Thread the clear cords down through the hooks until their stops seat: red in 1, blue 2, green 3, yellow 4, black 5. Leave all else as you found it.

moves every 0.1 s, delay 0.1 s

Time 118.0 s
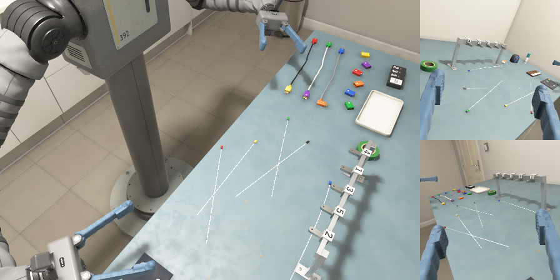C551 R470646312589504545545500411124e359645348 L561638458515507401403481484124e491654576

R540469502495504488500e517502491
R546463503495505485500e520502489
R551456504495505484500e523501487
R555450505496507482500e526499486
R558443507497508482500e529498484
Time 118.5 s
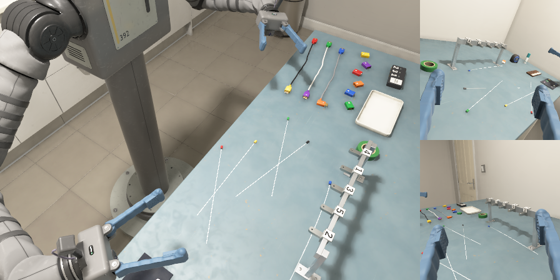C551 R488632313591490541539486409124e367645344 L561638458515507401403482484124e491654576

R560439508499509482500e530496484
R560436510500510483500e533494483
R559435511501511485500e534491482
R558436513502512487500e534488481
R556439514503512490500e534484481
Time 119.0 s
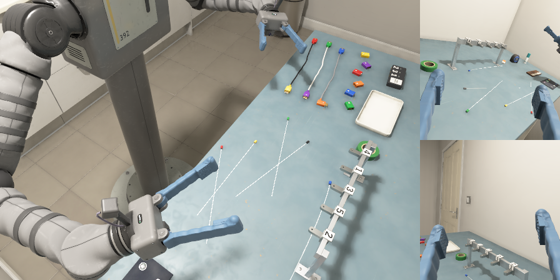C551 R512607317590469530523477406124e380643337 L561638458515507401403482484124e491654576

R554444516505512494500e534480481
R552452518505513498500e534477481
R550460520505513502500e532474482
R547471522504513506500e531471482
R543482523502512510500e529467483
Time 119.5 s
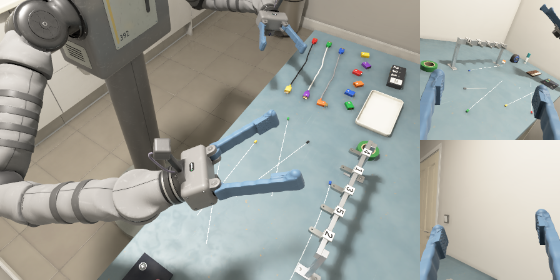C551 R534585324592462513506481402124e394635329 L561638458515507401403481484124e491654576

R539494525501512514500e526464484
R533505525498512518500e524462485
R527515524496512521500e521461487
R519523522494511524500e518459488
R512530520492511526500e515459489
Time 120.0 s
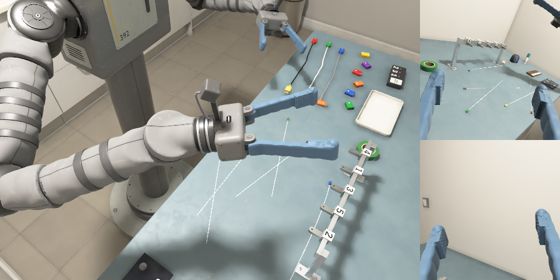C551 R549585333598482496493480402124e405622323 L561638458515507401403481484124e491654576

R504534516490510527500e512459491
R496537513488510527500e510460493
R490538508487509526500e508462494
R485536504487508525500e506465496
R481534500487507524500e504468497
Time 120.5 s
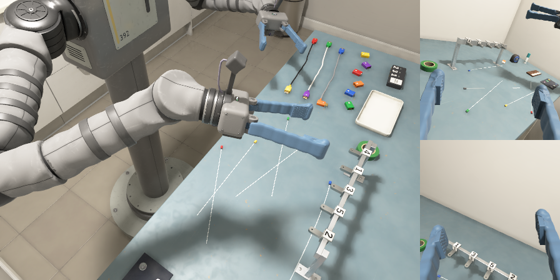C551 R549599339597516482489463408124e410607319 L561638458515507401403482484124e491654576

R478530498487507523500e503471498
R477526497487506521500e503474499
R478522495489505518500e502477499
R480518495490504516500e501481500
R483514494492503513500e501484500
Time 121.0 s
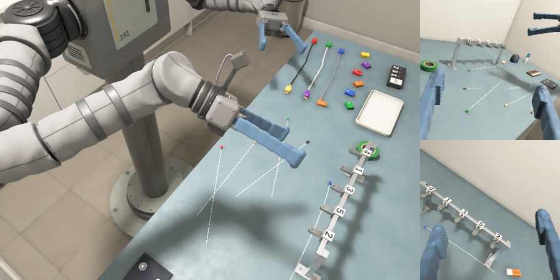C551 R541610338587539469495444417124e411595318 L561638458515507401403482484124e491654576

R487510496494502510500
R492506497497502506500
hold
hold
hold
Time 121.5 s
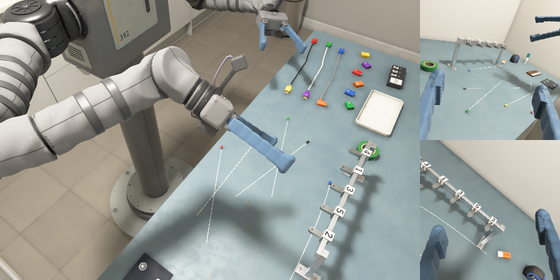C551 R536613337581545464499439421124e411591318 L561638458515507401403481484124e491654576

R500500500
L500499499
L500497497498500501500
L500494493495500503500e502504496
L501490489491500505500e503506493
L501485484488500507500e506508491
L502481480485499509500e507510487
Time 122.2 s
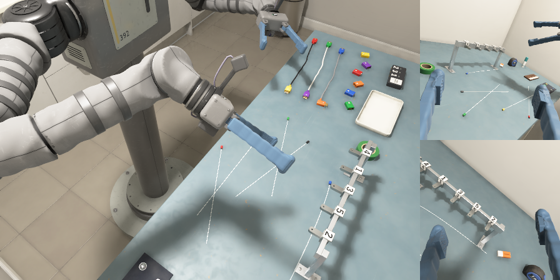C551 R536613337581546464499439421124e412591318 L561636456514503401404478485124e491655575

L503478476483499512500e509513483
L506475474480499515500e510515480
L508474471478499518500e513516476
L510474469477499522500e515517473
L511477465477499525500e516517470
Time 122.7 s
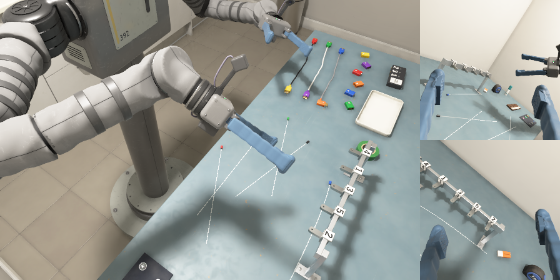C551 R536613337581546464499439421124e412591318 L563627447517482403409459492124e496660568

L512481461478500529500e518517466
L513487456480501532500e521516463
L512494450482502535500e523514460
L509503442486504538500e526512458
L502513434490506540500e528509455
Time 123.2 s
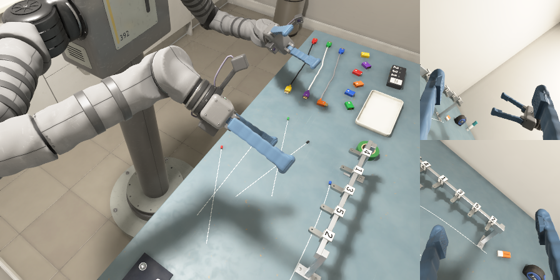C551 R536613337581546464499439421124e412591318 L568620430528462412433426510124e503666554

L493524426495507541500e529506454
L483536421501509542500e530502454
L473548420508510541500e529499454
L466557424516510538500e528496455
L459562430522510533500e528493456
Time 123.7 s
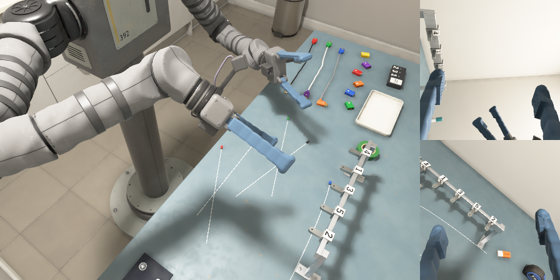C551 R536613337581546464499439421124e412591318 L565629401538475411486403521124e514669535

L455561439528509525500e529490455
L454555448532510516500e530485454
L454546459534511507500e532481454
L454539469535513500500e532477454
L455534479536515494500e531473455
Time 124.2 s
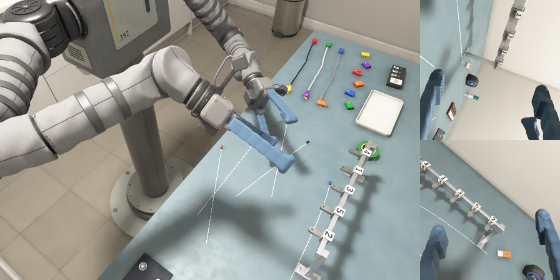C551 R536613337581546464499439421124e412591318 L548652376528521406519403485124e524666516

L457530488536517491500e530471455
L460526496535518488500e527469457
L465523504534519486500e525468459
L470520510532520484500e522467461
L476516515531520482500e519467464
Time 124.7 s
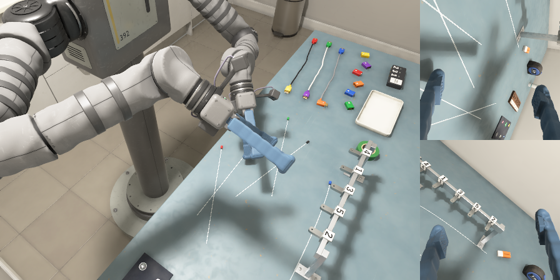C551 R536613337581546464499439421124e412591318 L530665371515561422499421439124e535655498

L482512518529520482500e517468466
L488507520527519481500e514468469
L493504520525518482500e512470472
L497501519523516483500e510472474
L500499517520515484500e508474477
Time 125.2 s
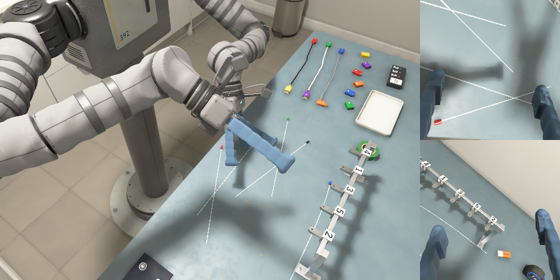C551 R536613337581546464499439421124e412591318 L523670378516583447462456419124e542643485

L503497515517513486500e507477481
L504496513515512488500e505480484
L504496510512510490500
L503496508509507492500
L502497505506505494500
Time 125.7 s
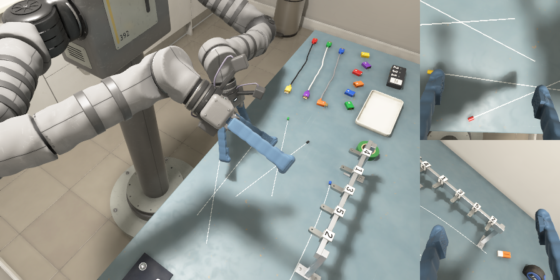C551 R536613337581546464499439421124e412591318 L523669384525590464440485421124e545634478

L501498503
hold
hold
L500500500501500500500
hold
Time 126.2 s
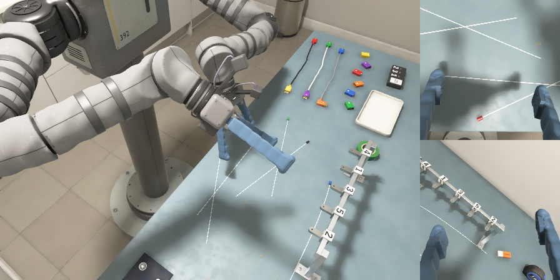C551 R536613337581546464499439421124e412591318 L524668385528590468436492423124e545631476

hold
R500500500499500500460 L495501503500495500460
R500500500499500500460 L489501507500491500460
R500500500500500500460 L481501510500485501460
L477501513501481501500
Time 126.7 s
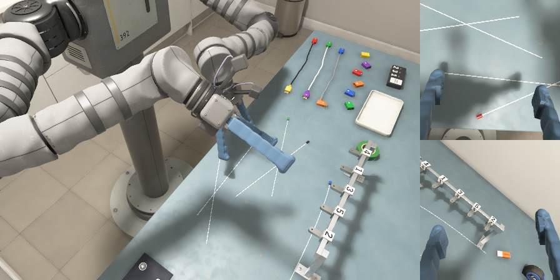C551 R536613337581545464499438421124e412591318 L523668386530590469439493421124e545630475

L475503514501479501500e497481478
R500500500500500500460 L474505515501478501460
R500500500500500500460 L473509515501478502460
R500500500500500500460 L473513515501478502460
R500500500500500500460 L476517514501480501460
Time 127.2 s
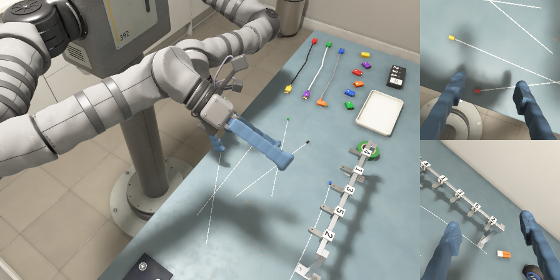C551 R536613337581546464499439421084e412591318 L513669392536591479464492407059e544623467

R500500500500500500460 L480519512501484501477
R500500500500500500467 L487514508501490501500
hold
hold
hold
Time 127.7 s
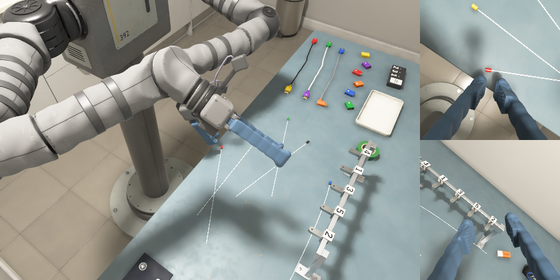C551 R536614337581546464499439421044e412591318 L505675396538591487484493402012e542618461

hold
hold
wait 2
L509505499501500503500e502514511
L518510498501500507500
L524513497501500509500
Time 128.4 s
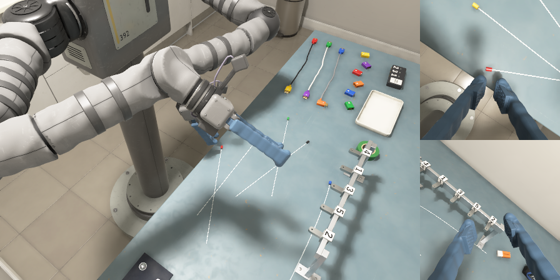C551 R536614337581546464499439421040e412591318 L505676396537592488484493401012e542619461

L523512498501500508500
L515511498500500505500
L508511499
L503510499
L500510500500500500500
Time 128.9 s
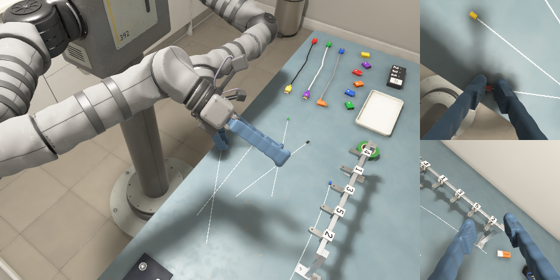C551 R536614337581546464499439421040e412591318 L513681395528595489485493401012e543628469

L500510500
L500510500
L500509500
hold
hold
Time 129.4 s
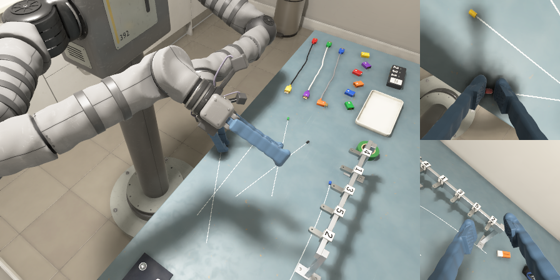C551 R536613337581546464499439421040e412591318 L513683395528595489485493401012e543630470

hold
L500509500500500500496
hold
hold
hold
hold
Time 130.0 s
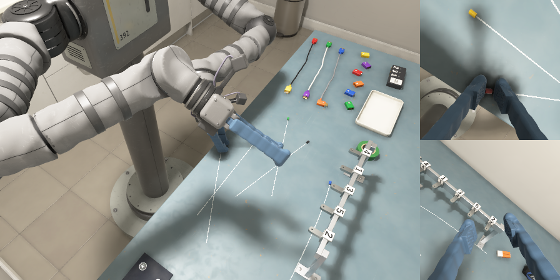C551 R536613337581546464499439421040e412591318 L513683395528595490485494401009e543630470

L500508499499499500497
hold
hold
hold
hold
L499499499499500501500
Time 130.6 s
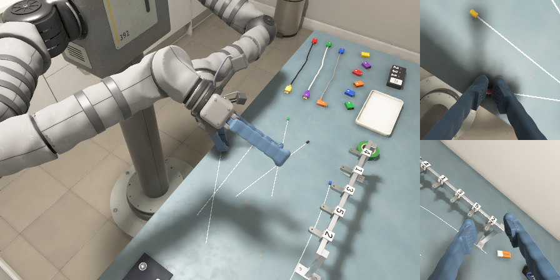C551 R536613337581546464499439421040e412591318 L513683395528595490485494401007e543630470

L500487499498500502500e503497503
L500466498493500504500
L502446499489500506500
L508433499488500507500
R500500500 L514430499490498507500e521464516
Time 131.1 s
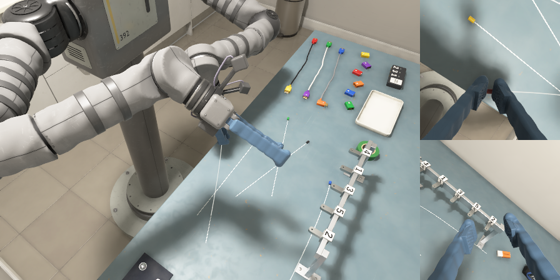C551 R536614337581546464499439421040e412591318 L514672395524595482486485402007e545627472

L520429499492497505500e519460513
L523430499494496504500e516458511
L525431499495496503500e515455510
L527432498495496503500e512455510
L530433496495495503500e510457509
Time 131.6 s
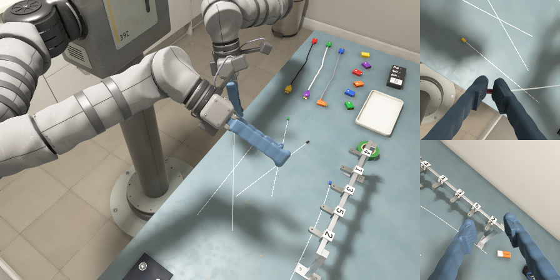C551 R536614337581546464499439421040e412591318 L522643394518594473491474404007e553611478

L533435493496495503500e507459507
L539440488497494502500e503464501
R500500502499499501500 L543447484498494501500
R499499509494497502500 L541459482499494501500
R499498519488494503500 L534471484499495500500
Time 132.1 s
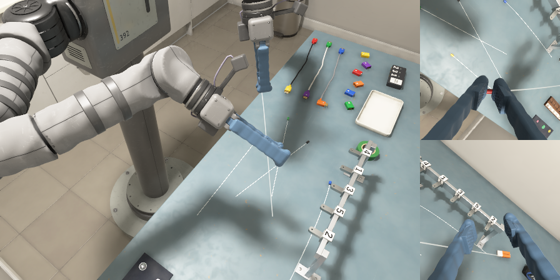C551 R536613337581546464500438421040e412591318 L537618390517594470500469405007e556594480

R498496529481492505500 L522483490
R498495537477490506500
R497494541474489507500
R497495542474488507500
R497495542473488507500
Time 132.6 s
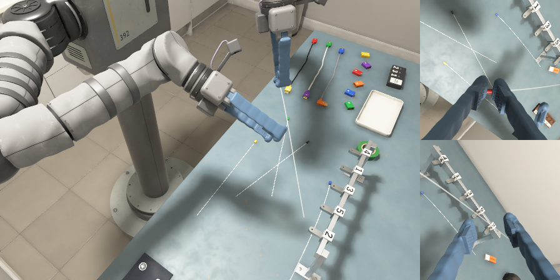C551 R535612350583541462514419443040e418589319 L544613387518594470503469405007e555589477

R497495542473488508500
R497495543473488508500
R498494542473488508500
R499495538476489507500
R500496531481491505500
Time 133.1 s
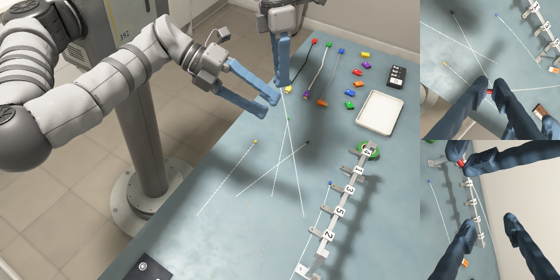C551 R534610367585536461530407480040e431584323 L544613387519593470503469405007e555590477

R501498520488494503500
hold
R500500503
hold
hold
hold
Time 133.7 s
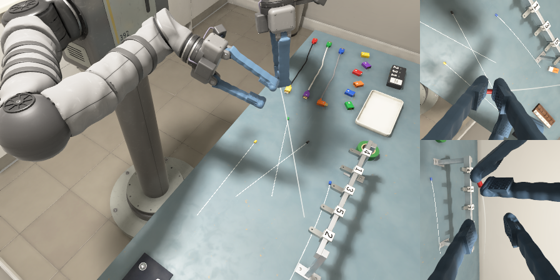C551 R534609374586533462534406496040e438581325 L544613387519593470503468405007e555590477

R513508501506499501500
R525515502511498501500
R531518503511498501500
R527514503507498500500
R516508502
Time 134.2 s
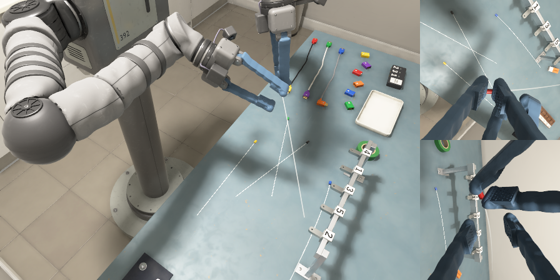C551 R542613374587538467536407487040e439583326 L544613387519593470503468405007e555590477

hold
hold
hold
R500500500500500500460
hold
hold
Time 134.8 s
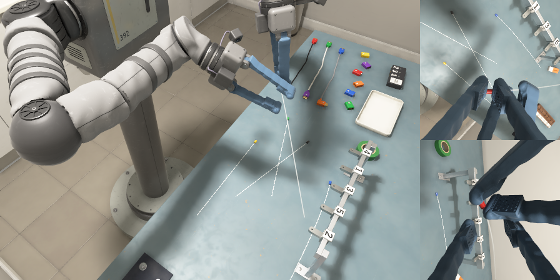C551 R545614375587538468535407486040e441585326 L544613387519593470503468405007e555590477

hold
hold
hold
hold
hold
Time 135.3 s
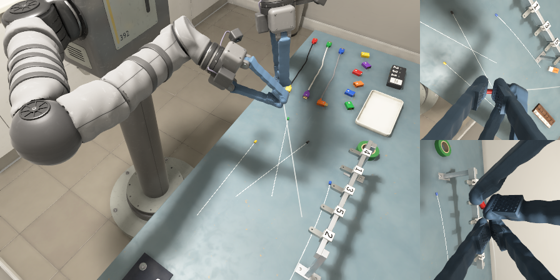C551 R545614375587538468535407486000e441585326 L544613387519593470503468405007e555590477

hold
hold
hold
L500500500500500500509
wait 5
L500498501
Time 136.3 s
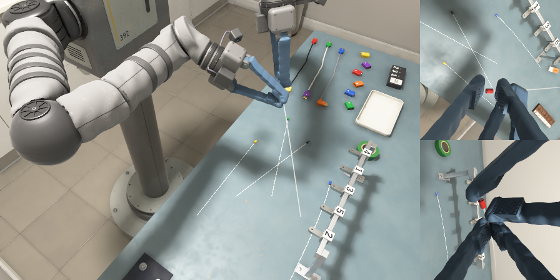C551 R545614375587538468535407486000e441585326 L544613387519593470503468405016e555590477

L499491504
L500485511500501498500
L507482527499503493500
R502497500502501499500 L517490537499504486500e511500534
R508487497507502499500 L532509532498505479500
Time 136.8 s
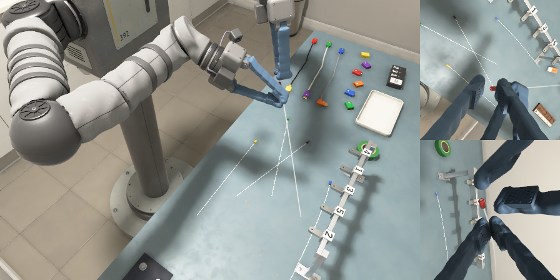C551 R545614374587538468535407486000e441585326 L545608392522592469500468405016e556586480

R515475493514503498500 L541529516499506475500
R521463489520504497500 L546544497500506474500
R525456487525504496500 L546550486501507474500
R526454488527502496500 L543552479501509475500
R527455487528501496500 L541552475501513475500
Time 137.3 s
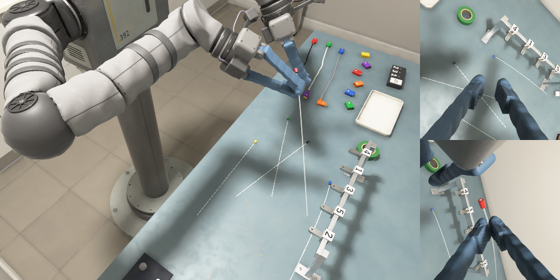C551 R552603371587542473531412464000e440581326 L562621395548580464481470407016e558603488

R528459487528499497500 L539551473501518475500
R528463487529499497500 L537549472500522476500
R528467487529500497500 L534546471500525477500
R527472487528502498500 L529543469499527477500
R527477487528505498500 L523540467498527477500
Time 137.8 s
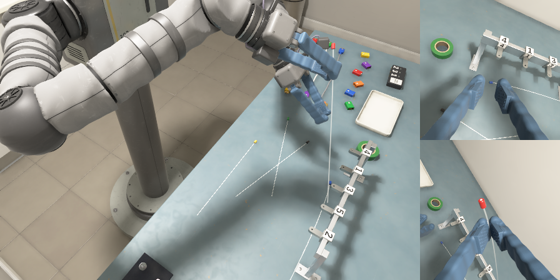C551 R563587366589546491528433431000e438578326 L577641384560563451449482416016e553627493

R527482486527507498500 L517536465497527478500
R526487487527510498500 L511530466497523481500
R525491487526512498500 L507524471498519485500
R525496487525513498500 L503515481498512490500
R524500487524514498500 L501507490
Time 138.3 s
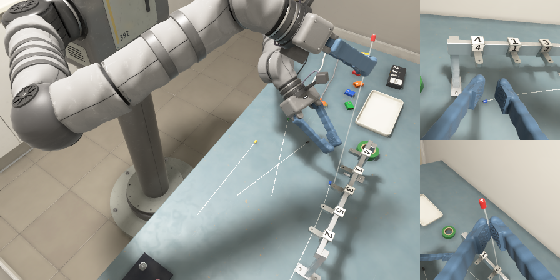C551 R574580360589546498517464408000e444579328 L583655371555546431423498437016e552632499

R524503487524514497500
R523505487523513497500
R520505489520511497500
R515504492515508497500
hold
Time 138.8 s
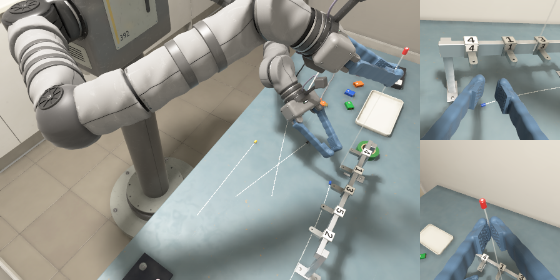C551 R583582355590544497499495400000e450582331 L583656369554544428420500440016e552632499

hold
R501500499
hold
hold
hold
hold
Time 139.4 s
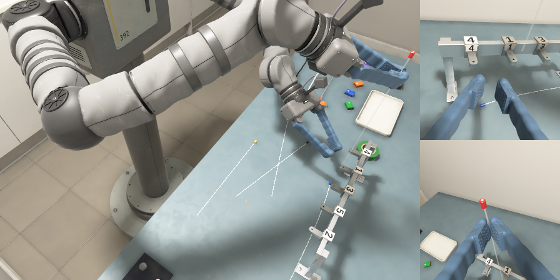C551 R585582355591542496496500400000e451583332 L583656369554544428420500440016e552632499

R502502501
R503504501
R505506501
R504505501
R503503501
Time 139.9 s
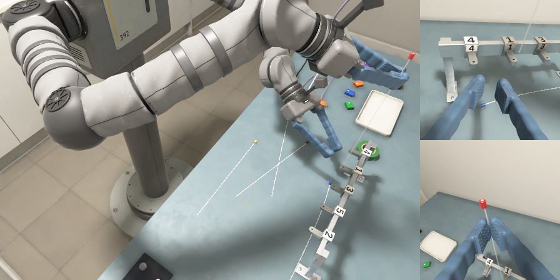C551 R585583355591542496496500400000e452583332 L583656369554544428420500440016e552632499

hold
hold
hold
hold
hold
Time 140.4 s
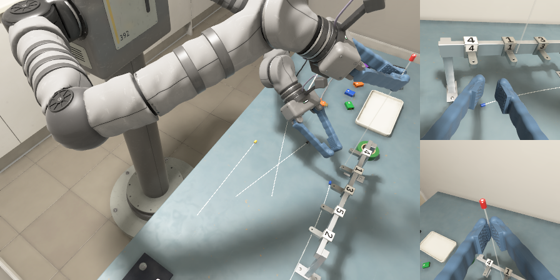C551 R586584355591542496496500400000e452584333 L583656369554544428420500440016e552632499

hold
hold
hold
hold
hold
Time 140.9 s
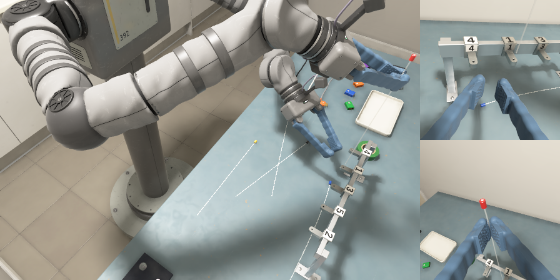C551 R586584355591542496496500400000e452584333 L583656369554544428420500440016e552632499

hold
hold
hold
hold
R500503500
